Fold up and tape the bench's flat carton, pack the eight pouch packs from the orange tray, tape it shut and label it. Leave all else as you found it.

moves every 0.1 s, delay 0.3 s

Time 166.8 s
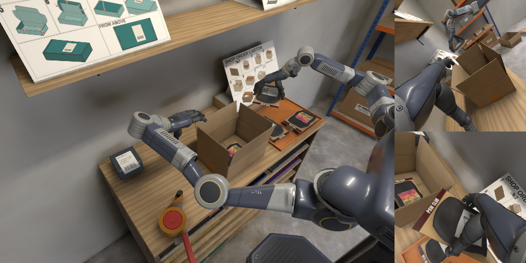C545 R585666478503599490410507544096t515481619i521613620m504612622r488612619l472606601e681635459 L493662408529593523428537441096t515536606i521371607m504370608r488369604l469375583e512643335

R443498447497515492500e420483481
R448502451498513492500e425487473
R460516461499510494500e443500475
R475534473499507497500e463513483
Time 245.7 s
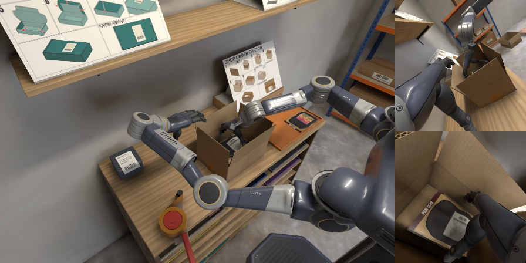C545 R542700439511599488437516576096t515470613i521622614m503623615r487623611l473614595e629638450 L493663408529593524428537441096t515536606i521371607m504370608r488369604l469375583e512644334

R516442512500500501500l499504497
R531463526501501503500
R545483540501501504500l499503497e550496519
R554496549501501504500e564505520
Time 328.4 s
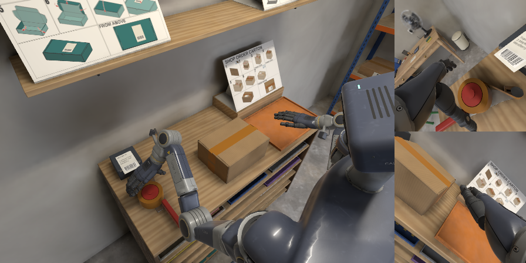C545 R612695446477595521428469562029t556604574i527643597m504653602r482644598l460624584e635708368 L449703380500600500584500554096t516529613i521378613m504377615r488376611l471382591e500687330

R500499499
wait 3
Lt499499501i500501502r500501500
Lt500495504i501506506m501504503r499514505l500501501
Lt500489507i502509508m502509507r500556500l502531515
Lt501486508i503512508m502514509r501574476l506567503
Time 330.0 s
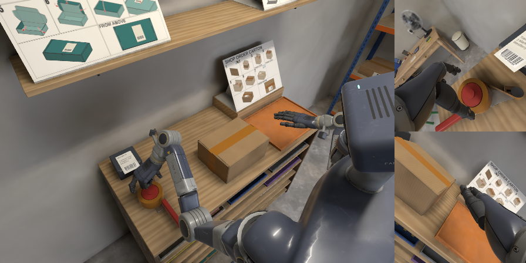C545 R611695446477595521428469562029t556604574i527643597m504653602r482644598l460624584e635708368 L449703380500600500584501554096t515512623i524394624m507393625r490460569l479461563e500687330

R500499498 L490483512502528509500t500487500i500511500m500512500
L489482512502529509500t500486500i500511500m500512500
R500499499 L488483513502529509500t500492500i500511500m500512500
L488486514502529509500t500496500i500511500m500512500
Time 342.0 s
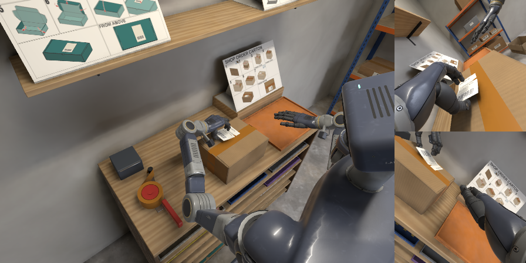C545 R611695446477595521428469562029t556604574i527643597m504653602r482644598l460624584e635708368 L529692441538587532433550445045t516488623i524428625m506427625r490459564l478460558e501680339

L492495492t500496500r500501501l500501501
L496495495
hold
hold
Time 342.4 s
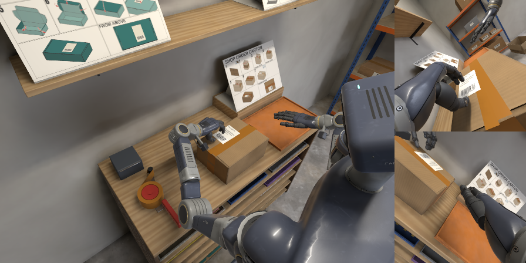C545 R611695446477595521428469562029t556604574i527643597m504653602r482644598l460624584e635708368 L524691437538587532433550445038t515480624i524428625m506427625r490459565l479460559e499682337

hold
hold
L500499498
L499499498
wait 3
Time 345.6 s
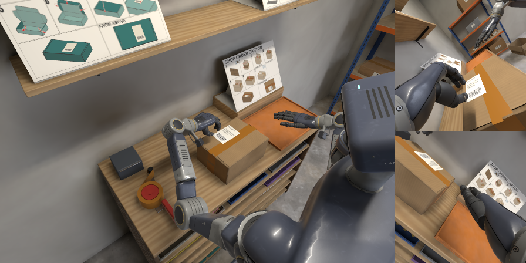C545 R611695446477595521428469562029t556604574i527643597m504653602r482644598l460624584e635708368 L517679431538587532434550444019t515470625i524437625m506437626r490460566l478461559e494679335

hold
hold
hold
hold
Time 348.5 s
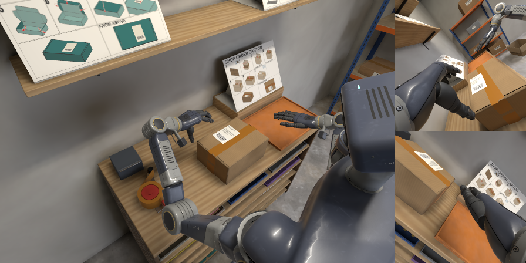C545 R611695446477595521428469562029t556604574i527643597m504653602r482644598l460624584e635708368 L505668421539587532434550444096t515512623i521394624m504394626r488394622l472398604e488676331

done
